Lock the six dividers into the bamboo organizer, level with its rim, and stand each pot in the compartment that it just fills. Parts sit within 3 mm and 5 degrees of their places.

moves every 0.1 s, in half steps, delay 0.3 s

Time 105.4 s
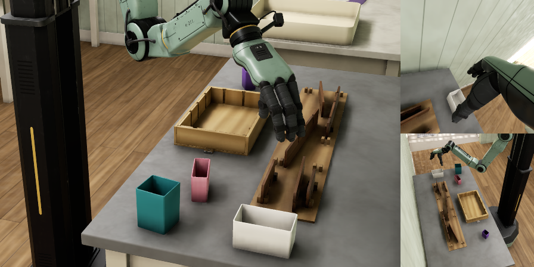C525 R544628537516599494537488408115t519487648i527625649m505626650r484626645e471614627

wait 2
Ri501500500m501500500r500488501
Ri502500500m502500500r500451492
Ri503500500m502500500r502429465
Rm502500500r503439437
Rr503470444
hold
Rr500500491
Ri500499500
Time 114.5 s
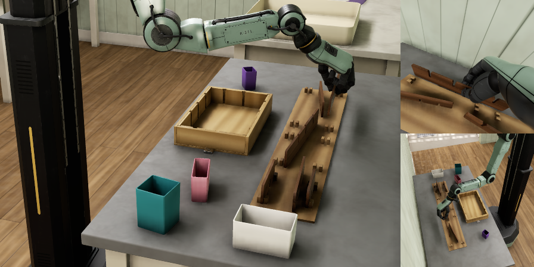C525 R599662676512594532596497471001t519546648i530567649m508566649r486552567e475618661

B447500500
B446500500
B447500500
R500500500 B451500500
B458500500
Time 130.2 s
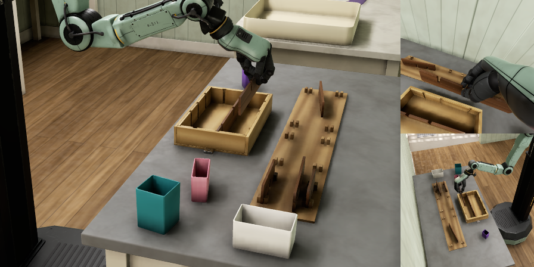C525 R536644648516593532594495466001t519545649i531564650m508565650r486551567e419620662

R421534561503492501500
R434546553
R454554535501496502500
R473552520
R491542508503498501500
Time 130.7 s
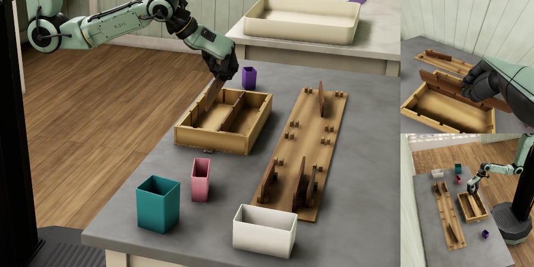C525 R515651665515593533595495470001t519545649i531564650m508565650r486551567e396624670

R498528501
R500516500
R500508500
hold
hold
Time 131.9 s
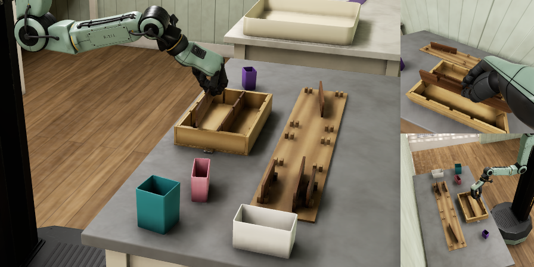C525 R512661668514593534595496470001t519545649i531564650m508565650r486551567e390623671

R502500506
hold
hold
R500500500500502500500
hold
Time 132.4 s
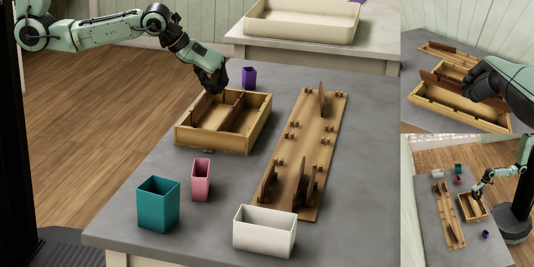C525 R512662671514594531594497467001t519545649i531564650m508565650r486551567e390623671

hold
hold
R500504500502500499500
R501508497503498498500
R499510498504498499500
R499510498
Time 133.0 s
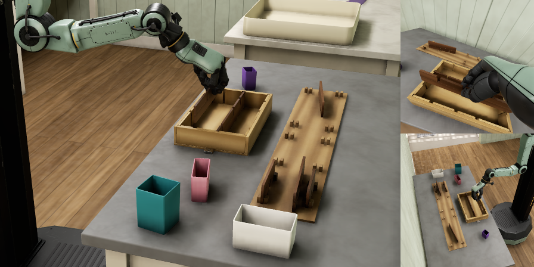C525 R512662671515594531594496466001t519545649i531564650m508565650r486551567e389623671

R500512500
R500514500502502499500
R499514498
R498514497502500499500
R499508496
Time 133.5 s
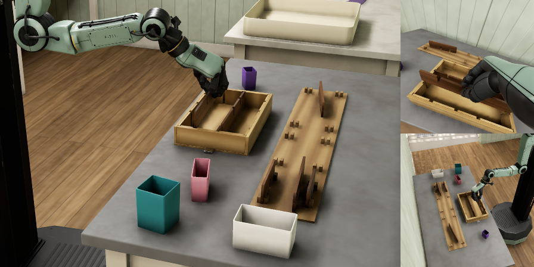C525 R512665671515593534594497467001t519545649i531564650m508565650r486551567e389623671

R499504496t503518494i498491497m499491495
R499504498497500502500
R500506500494500502500
R500508500494500502500
R499510503492500503500
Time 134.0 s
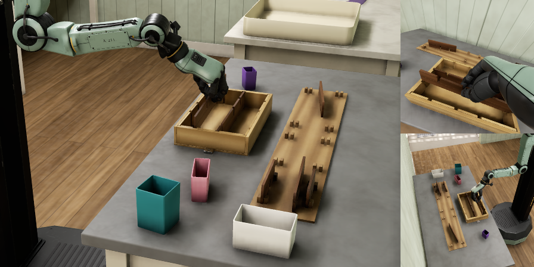C525 R512667670515593534594497467001t520545649i531565651m508565650r486551567e389623671

R499510503492500503500
R501510502492500503500
hold
hold
hold
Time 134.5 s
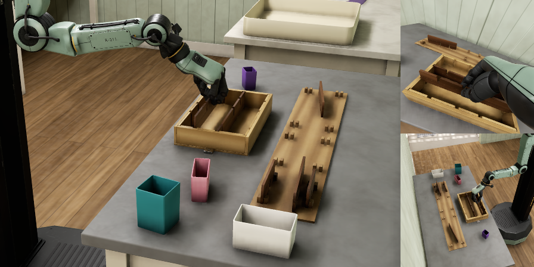C525 R512670671513595528594497467001t520545649i531564651m508565650r486551567e389623670

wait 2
R501500502
R502502506
R501508502505500497500
R499514496511500495500
R496510493
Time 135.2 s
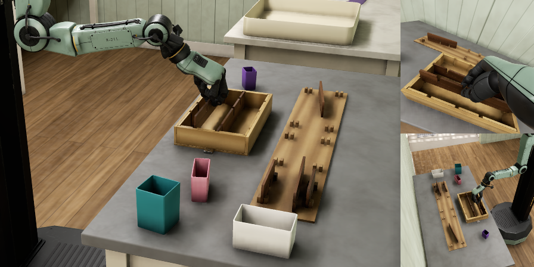C525 R512671671513595527594497467001t519545649i531564651m508565650r486551567e390623670

R497504492
R498504497498500501500
R500508500494500502500
R501510502492500503500
R501510502492502503500
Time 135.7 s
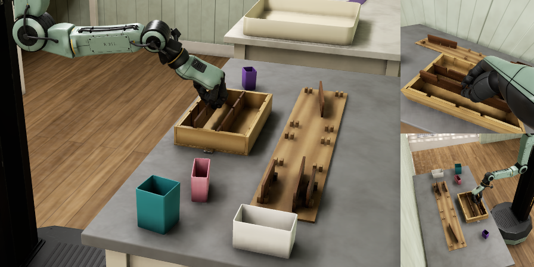C525 R512673671515594532594496467001t520545649i531564651m508565650r486551567e389623671

R501506504
R502504506
R501504502503500501500
R500506500506500498500
R499508498506500498500
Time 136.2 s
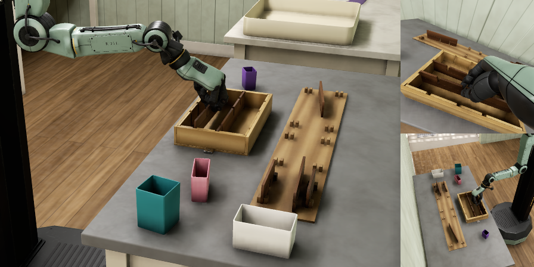C525 R512675671513595527594496467001t519545649i531564651m508565650r486551567e389623670

R499508498506500498500
R499508496
R499506496500500500500
R500506500496500501500
R499506503
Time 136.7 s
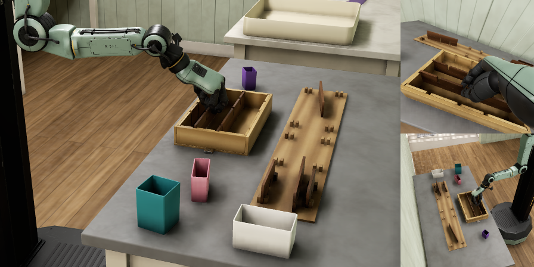C525 R512677671514594531594497467001t519545649i531564651m508565650r486551567e389623671

hold
R500504500
hold
hold
hold
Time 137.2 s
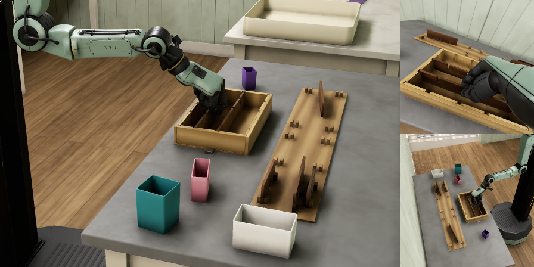C525 R512678671514594530594496467001t519545649i531564651m508565650r486551567e389623671

Rt501509497i499495498m500496498
R500502500t500499500i500499500m500499500
Ri500501500m500501500
hold
Rt500500499i500501500m500501500
Rt500499500i500502500m500501500
Rt500496500i500506500m500505500r500500501
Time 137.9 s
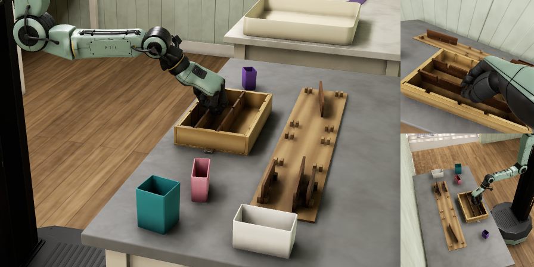C525 R512678671514594530594496467004t519543649i531565651m508566650r486551567e389623671

Rt500492500i500511500m500509500r500498506
R500498500t500494500i500508499m500507500r501497508
Rt500498500r501497508
Rr500499507
hold
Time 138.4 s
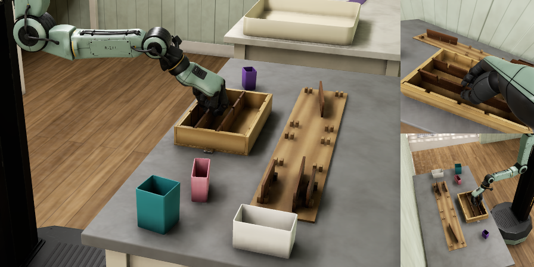C525 R512678671514594530594496467017t519538649i531573651m508573650r486550570e389623671

R500494500t500498500i500503500m500503500
R500480500t500496500i500504500m500504500r500500501
R502464496498500501500m500504500r500500501
R505448490496500501500
R514448470490500499500
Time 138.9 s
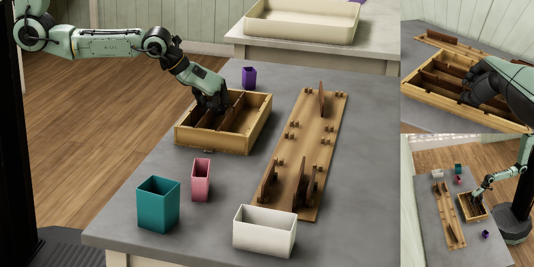C525 R512677671514594530594496467021t519536649i531577650m508576650r486548579e389623671

R527460439480500499500
R537474418472500497500
R541484409468502492500
R541490406469502485500
R543490405471502481500
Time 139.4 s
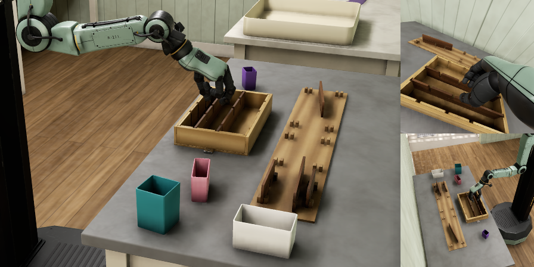C525 R517665661515597519594492467027t519533649i531579650m508579650r486548580e395624670

R541494406475502483500
R543496405479502483500
R544498402484500487500
R541498399490500492500
R539498398493500500500
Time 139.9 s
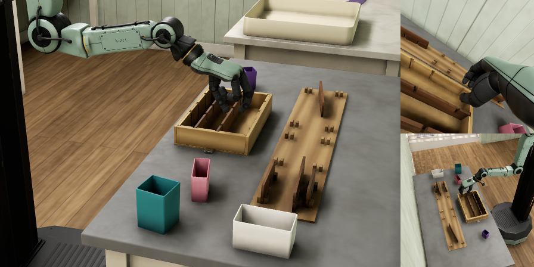C525 R529662634528596493591471471027t519533649i531579650m508579650r486548580e403623667

R535498396493500512500
R531498394493502522500
R528500393491502530500
R522502395488504537500
R518502395484504541500
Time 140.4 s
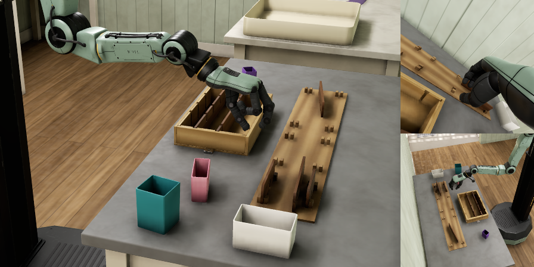C525 R539662605527595486592470474027t519533649i531579650m508579650r486548580e421619655

R513504403482504538500
R512506416484502530500
R510510439487502520500
R508512461490502511500
R504516481493500504500
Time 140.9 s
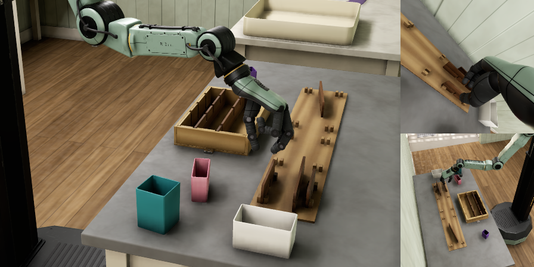C525 R543663576493596474596500473027t519533649i531579650m508579650r486548580e445605639

R501514494
R498510501
hold
hold
hold
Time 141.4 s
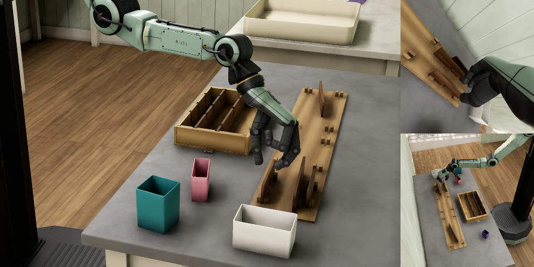C525 R544667568485594468596506472027t519533649i531579650m508579650r486548580e450600635

hold
hold
R500512500t501506500i500497500m500496500
R500528500t501507500i500496500m500495500
R500540500500502500500t500507500i500496500m500495500
R500544500t500506500i500495500m500495500
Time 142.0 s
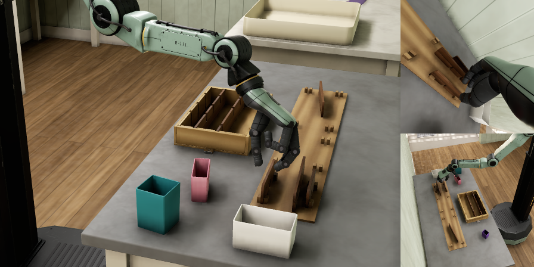C525 R544668568486594468596505472026t519534649i531579650m508579650r486548580e450600635

R501536502t500505500i500495500m500495500
R500522500t500505500i500495500m500495500
R500510500t500505500i500495500m500495500
R498504501t500506500i500495500m500495500
Rt500501499i500495500m500495500
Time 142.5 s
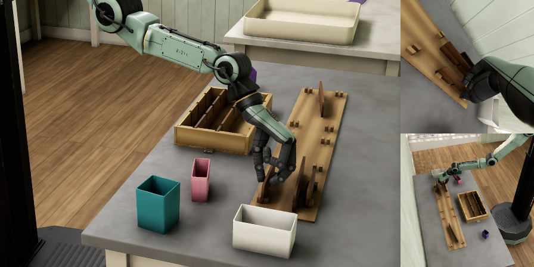C525 R544678568485594468596505471008t520544649i531571650m508570650r486548580e452598634

Ri500495500m500500499
Rt500507498i499498499m500497498
Rt501515496i499497498m500496498r500501497
Rt502520494i498495497m500493497r500500496
Rt502519493i498492497m499492496
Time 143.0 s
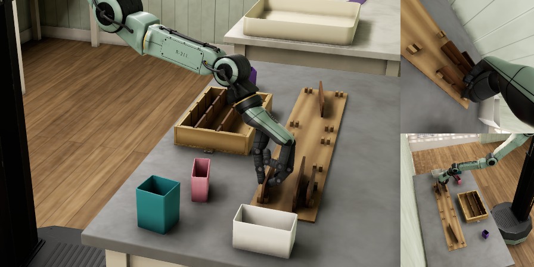C525 R544678568485594468596505471004t519544649i531566650m508567650r486548580e452598634

Rm499491496r500500497
R502490499r500500497e500490500
R502474499t502517494r500500497e499474498
R500458500r500501497e497464499
R498448501r500501497e497462502
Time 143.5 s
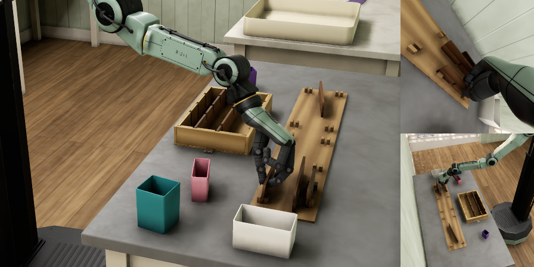C525 R544677568485594468596505471001t519547649i531567650m508567650r486549575e452598634

R498450501e497462502
R500458500r500501497e500460500
R500464500e500460500
R502466499e502460499
R500476500r500501498e503458498
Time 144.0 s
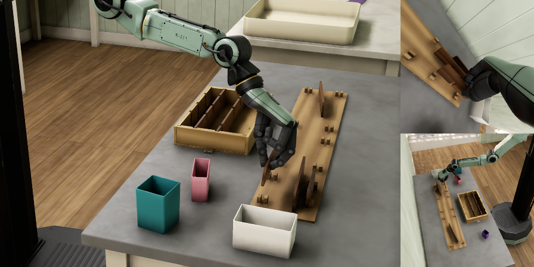C525 R544665568485594468596505471001t519547649i531567650m508567650r486550570e451588635

Re503474498
hold
R500500500
hold
hold
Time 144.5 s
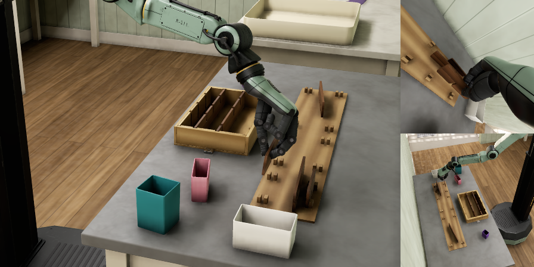C525 R544660568485594468596505471001t519547649i531567650m508567650r486551567e452580634

R498498508502494499500
R497496521501486497500
R495496539499474498500
R491496556500464500500
R487496568502456499500
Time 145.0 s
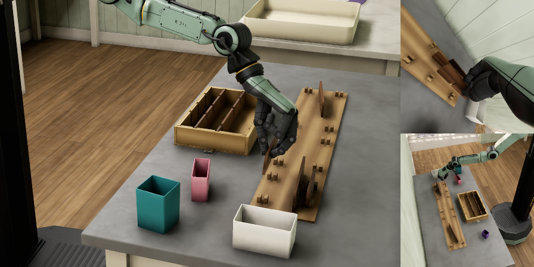C525 R544659570488594468597504476001t519547649i531567650m508567650r486551567e449582636

R486496574502450499500
R484496578503448498500
R482496579503448498500
R479498578503448498500
R479498578504448499500
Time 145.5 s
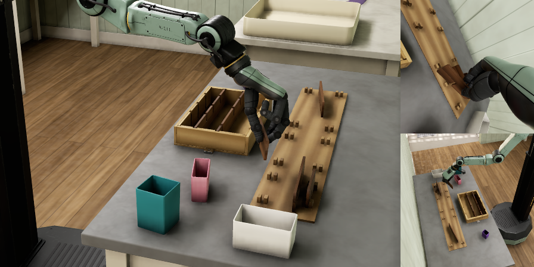C525 R541658589503594466598503518001t519547649i531567650m508567650r486551567e438592643

R478498579504448499500
R475498579504446499500
R472502578503446501500
R472502578503448501500
R469506577506448501500
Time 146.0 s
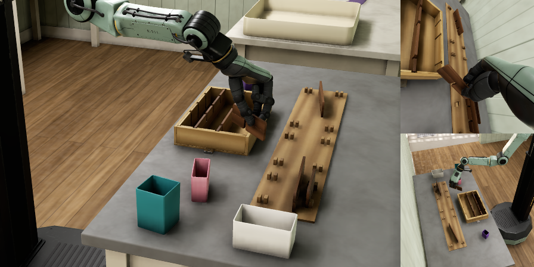C525 R536657611521594473577501563001t519547649i531567650m508567650r486551567e430596648

R469508573506450501500
R473510561504456502500
R478514548504464502500
R486516533503476501500
R492516520501486502500
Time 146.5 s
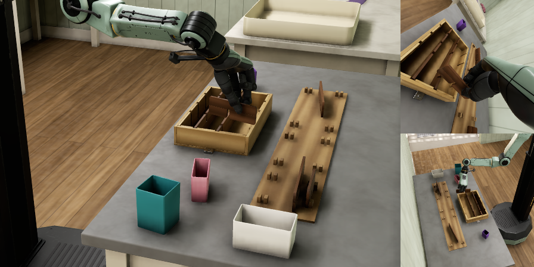C525 R528659631530594487540500592001t519547649i531567650m508567650r486551567e428598651

R494516509
R499510503501498502500
R500506500
hold
hold
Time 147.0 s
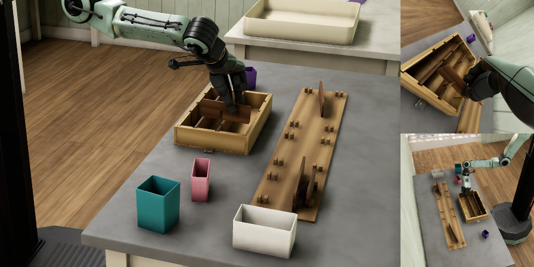C525 R526663637531595492528499596001t519547649i531567650m508567650r486551567e429597651

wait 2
R499502496502498499500
R500504493504498499500
R499504496504498499500
R499506498
R500510500501500502500
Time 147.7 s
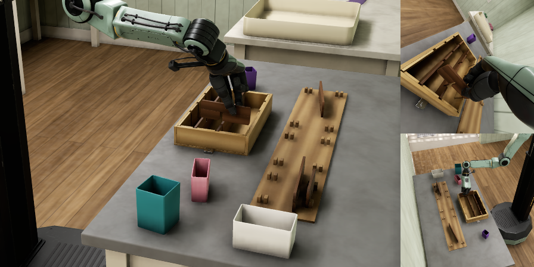C525 R526663636531595493527498596001t519547649i531567650m508567650r486551567e430597650

R502510499
R503510501501500504500
R503510501
R503508498
R503504498
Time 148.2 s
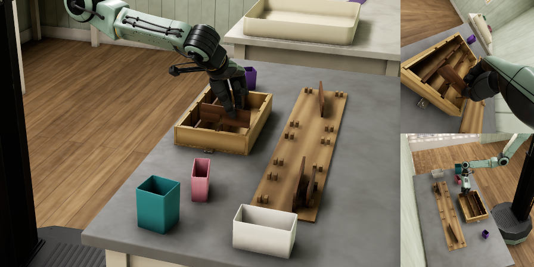C525 R526666636531595495527496596001t519547649i531567650m508567650r486551567e432596649

R502504499499500498500
R500506500499500496500
R498510501498500494500
R498512501498500494500
R500512500
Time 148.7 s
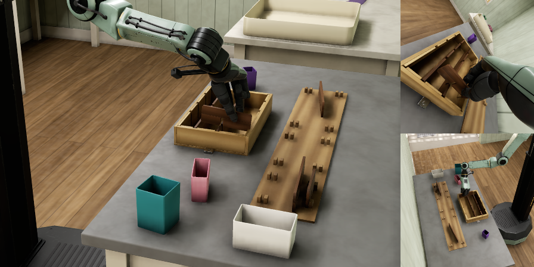C525 R526667635530595495527497596001t520547649i531567650m508567650r486551567e432595649

R500512500499500498500
hold
hold
hold
hold
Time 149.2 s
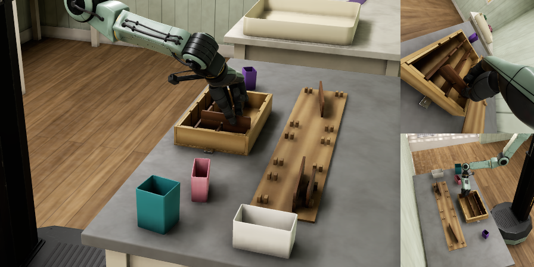C525 R526670636533594494526497596001t520547649i531567650m508567650r486551567e431596649

hold
R502506499
R502512499
R502516499
R502518499
R502518499
R502518499
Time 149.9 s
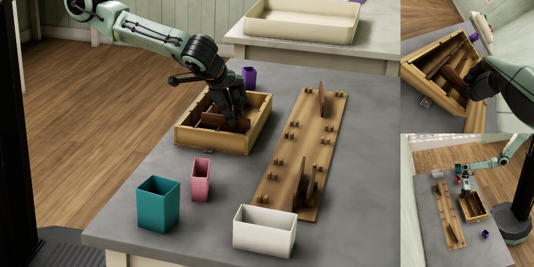C525 R526672636533594494526497596001t520547649i531567650m508567650r486551567e432596649

R502518499
R502518499
R500516500
R498512501499500498500
hold
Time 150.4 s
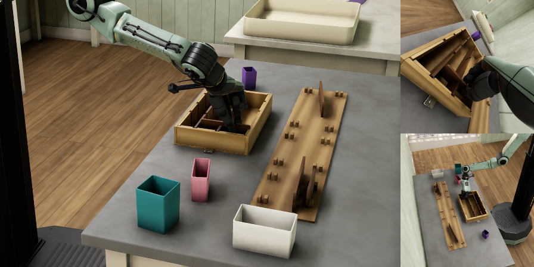C525 R526677636533594494526497596001t520547649i531567650m508567650r486551567e433595648

hold
Rt502516494r500501500
hold
hold
R500502500t501508497i499496498m499496498
